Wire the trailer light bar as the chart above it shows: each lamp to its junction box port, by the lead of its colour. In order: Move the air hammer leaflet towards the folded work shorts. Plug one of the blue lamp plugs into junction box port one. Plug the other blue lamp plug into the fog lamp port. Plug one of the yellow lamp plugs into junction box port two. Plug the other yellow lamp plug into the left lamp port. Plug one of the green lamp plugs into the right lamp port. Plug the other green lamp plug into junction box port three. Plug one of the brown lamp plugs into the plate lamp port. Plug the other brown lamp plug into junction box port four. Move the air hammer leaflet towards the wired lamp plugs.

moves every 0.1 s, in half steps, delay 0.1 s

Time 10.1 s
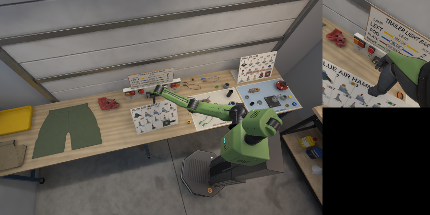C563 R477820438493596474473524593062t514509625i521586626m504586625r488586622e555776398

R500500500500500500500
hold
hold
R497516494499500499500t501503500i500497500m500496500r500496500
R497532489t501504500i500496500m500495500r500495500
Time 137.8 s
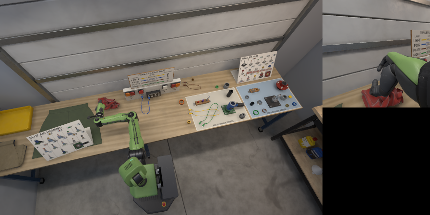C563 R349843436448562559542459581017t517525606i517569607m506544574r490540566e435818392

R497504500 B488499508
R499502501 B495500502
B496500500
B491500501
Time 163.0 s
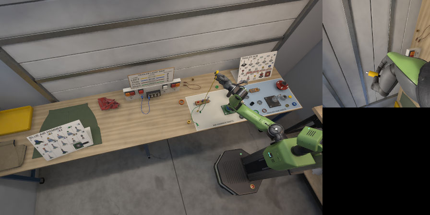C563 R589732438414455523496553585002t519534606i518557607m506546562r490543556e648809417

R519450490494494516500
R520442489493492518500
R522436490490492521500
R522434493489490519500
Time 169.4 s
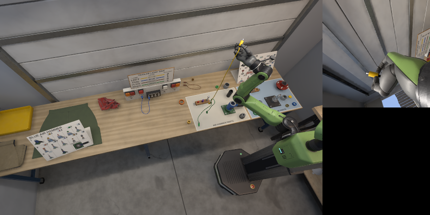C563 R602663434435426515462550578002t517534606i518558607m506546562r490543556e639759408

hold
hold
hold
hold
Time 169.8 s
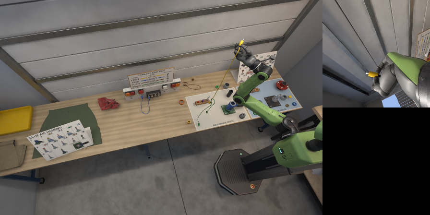C563 R602663434435426515462550578002t517534606i518558607m506546562r490543556e639759408

hold
hold
hold
hold
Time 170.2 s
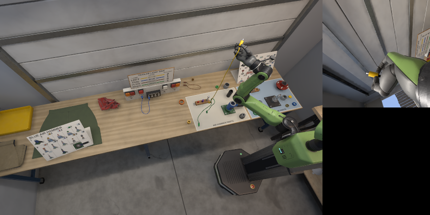C563 R602663434435426515462550578002t517534606i518558607m506546562r490543556e638759408

hold
hold
hold
hold
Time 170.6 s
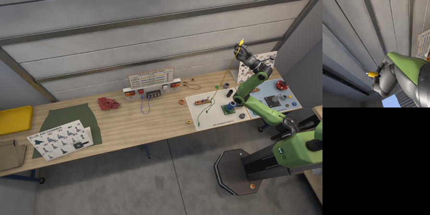C563 R602663434435426515462550578002t517534606i518558607m506546562r490543556e638759408

hold
hold
hold
hold
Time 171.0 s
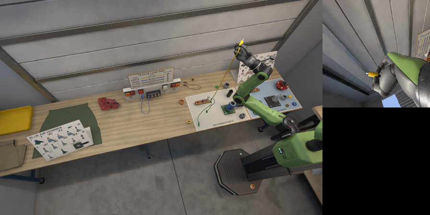C563 R602663434435426515462550578002t517534606i518558607m506546562r490543556e638759408

hold
hold
hold
hold
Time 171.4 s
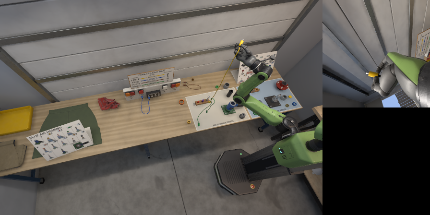C563 R602663434435426515462550578002t517534606i518558607m506546562r490543556e638759408

hold
R485422505500488524500
R474358509501476545500
R480388501500482537500
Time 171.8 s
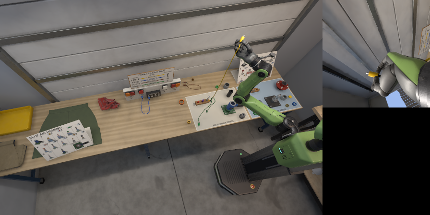C563 R600653435442419512453545576002t517534606i518558607m506546562r490543556e637756406

R495458496
R503494503
R502500507
hold
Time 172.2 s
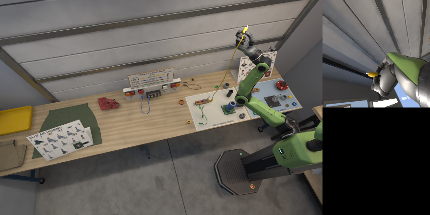C563 R599643435451413509444539573002t517534606i518558607m506546562r490543556e635747400

hold
hold
hold
hold
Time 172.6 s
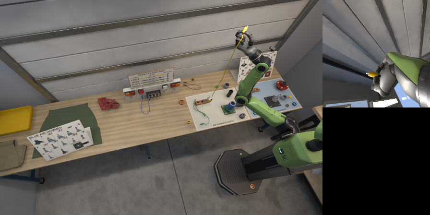C563 R598643435451413509444539573002t517534606i518558607m506546562r490543556e635747400

hold
hold
R500498497
hold
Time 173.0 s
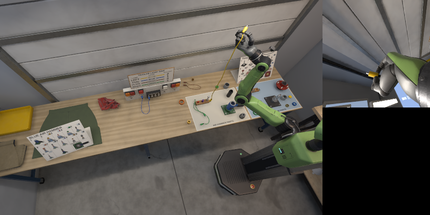C563 R599643435451413509444539573002t517534606i518558607m506546562r490543556e635747400

hold
hold
hold
hold
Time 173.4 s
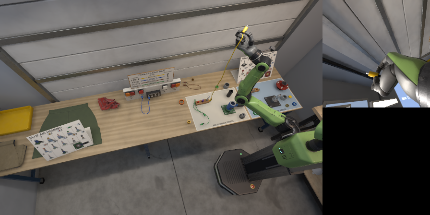C563 R599643435451413509444539573002t517534606i518558607m506546562r490543556e635747400

hold
hold
hold
hold
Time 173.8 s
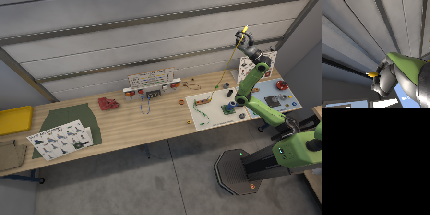C563 R599643435451413509444539573002t517534606i518558607m506546562r490543556e635747400

hold
hold
hold
hold
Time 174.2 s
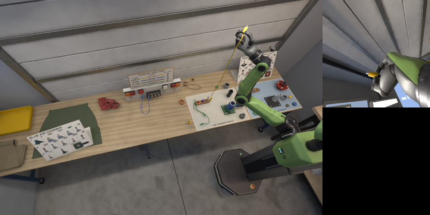C563 R599643435451413509444539573002t517534606i518558607m506546562r490543556e635747400

hold
hold
hold
R490506484502500491500
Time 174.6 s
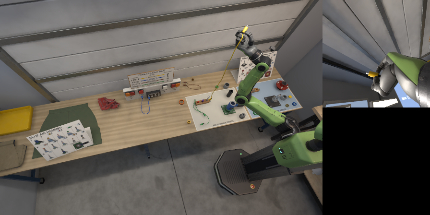C563 R599643435451413509444539573002t517534606i518558607m506546562r490543556e635747400

R479514466506498481500
R466522447509496474500
R458526435511494472500t502517491i503484491
R449532424514492472500t502513494i503488494
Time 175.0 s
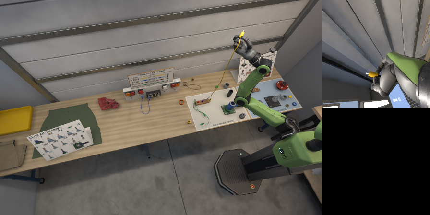C563 R593647427439421504449543574002t517534606i518558607m506546562r490543556e633746397

R443536416514490475500t501509496i502491496
R440538411512488476500
R441538409513486479500t503510495
R441540409512486484500
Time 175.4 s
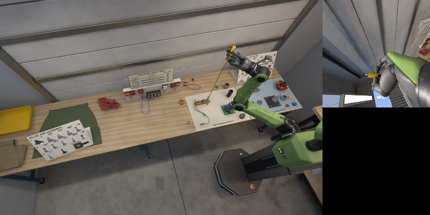C563 R582654412428431493451545574003t516534607i521557608m506546562r490543556e628749389

R441542409509484487500
R441544409506484487500
R444546409506484490500
R445548408505482491500
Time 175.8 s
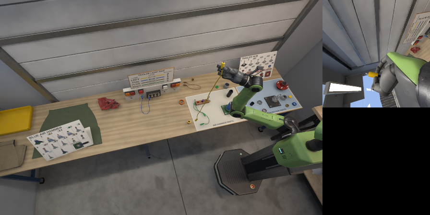C563 R568665391422442479447546571003t517534607i520557608m506546562r490543556e624754379

R445548408502482491500
R445550408499482492500
R448554407498482493500
R449556409497482495500
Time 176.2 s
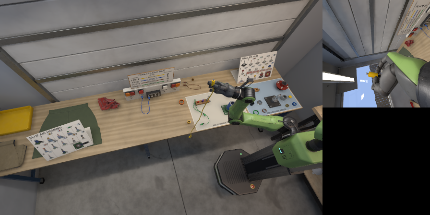C563 R557676371422446468441548564003t517534607i520557608m506546562r490543556e621761368

R452556409495482493500
R452556409492482493500
R455558408490482494500
R456560407488482495500
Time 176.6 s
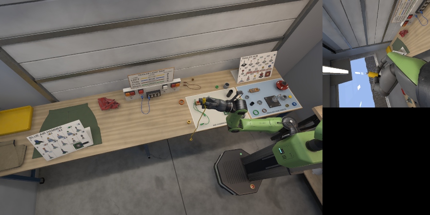C563 R546688352424448461435554554003t517534607i520557608m506546562r490543556e620769357

R458560405487482494500
R458560405485482493500
R460560405482482493500
R460560405481482491500
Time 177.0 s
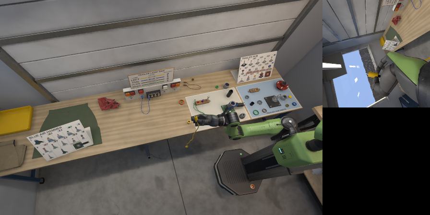C563 R538699335427447456432561541003t517534607i520557608m506546562r490543556e621776346

R462558404479482490500
R462558404478484489500
R464556403478484486500t503510495
R466550407479486485500t504511494
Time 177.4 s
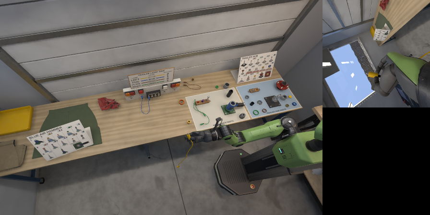C563 R529713313429445456433571520003t517534607i520557608m506546562r490543556e623779336

R469544413481488486500t503513493i501489494
R473536424483490486500t503515492i502487493
R478528436486492488500t502516491i502486491
R489514464492496493500t502518490i503485490
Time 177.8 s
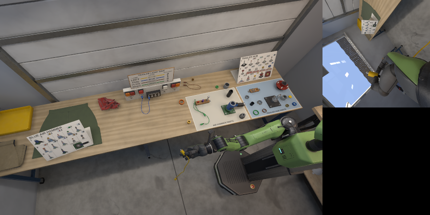C563 R522722296427447457440580504003t519534606i518557608m506546562r490543556e625777328

R499506486t502517491i503485491
Rt502512494i502489494
R500500500501500498500t501509496i501491496
Ri500491495
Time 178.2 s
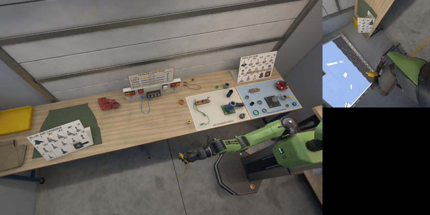C563 R521723293427447457441581501003t519534606i520558608m506546562r490543556e625775326

hold
hold
B501500500
B505500498
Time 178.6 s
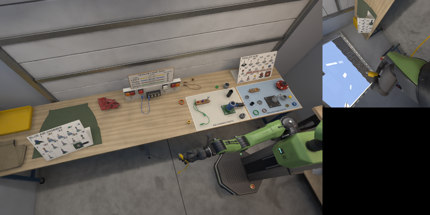C563 R521723292427448457441581501003t519534607i518558608m506546562r490543556e625774326

B511500496
R497502500 B518500493
B524500491
B530500488
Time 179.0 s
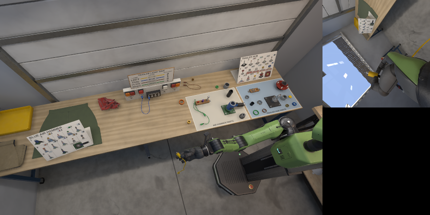C563 R516723295426448458441581502003t519534607i518558608m506546562r490543556e621775327

B536499486
B543499483
B548499483
B553499482
